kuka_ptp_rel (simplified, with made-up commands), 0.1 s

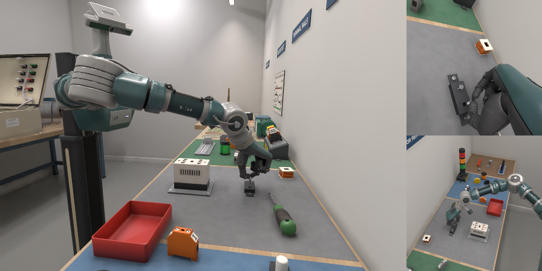R joints 97 38 -112 76 115 -40 -25, 654 -100 40, 0 0 -100, 60 80 0, 0, tips 17 34 106, 19 55 108, 7 44 67, -10 42 59, -21 41 54. Torso joints 594. Base. Camera 713 -770 302, -30 94 -19, 95 30 0

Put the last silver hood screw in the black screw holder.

PTP_REL {A1 -0.50, A2 0.16, A3 0.44, A4 -0.16, A5 0.47, A6 0.12, A7 -0.53}
GRIP(0.5)
